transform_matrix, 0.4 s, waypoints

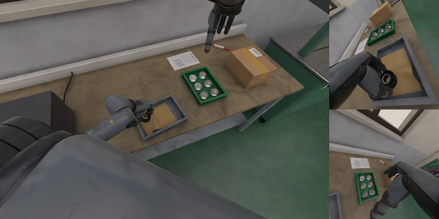R 584 65 1265, 0 0 -100, 100 0 0, 96, tips 17 -13 122, 29 106 123, 6 107 125, -18 107 121. L 386 260 904, -2 1 -100, -95 31 2, 38, tips 17 -14 124, 26 -71 125, 6 -66 125, -14 -62 121. Camera 112 28 1546, 47 21 -86, 41 -91 0
right matrix: -0.001 1.000 -0.001 0.584 1.000 0.001 0.000 0.065 0.000 -0.001 -1.000 1.265; gripper: 0.096; thumb: 0.017 -0.013 0.122; index: 0.029 0.106 0.123; middle: 0.006 0.107 0.125; ring: -0.018 0.107 0.121
left matrix: -0.311 -0.950 -0.023 0.386 -0.951 0.311 0.006 0.260 0.001 0.023 -1.000 0.904; gripper: 0.038; thumb: 0.017 -0.014 0.124; index: 0.026 -0.071 0.125; middle: 0.006 -0.066 0.125; ring: -0.014 -0.062 0.121

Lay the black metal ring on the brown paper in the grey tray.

right matrix: -0.001 1.000 0.000 0.584 1.000 0.001 0.000 0.065 0.000 0.000 -1.000 1.265; index: 0.029 0.106 0.124
left matrix: -0.120 -0.993 -0.011 0.386 -0.993 0.120 -0.003 0.260 0.004 0.010 -1.000 0.898; gripper: 0.023; thumb: 0.019 -0.037 0.120; index: 0.025 -0.057 0.122; middle: 0.006 -0.058 0.122
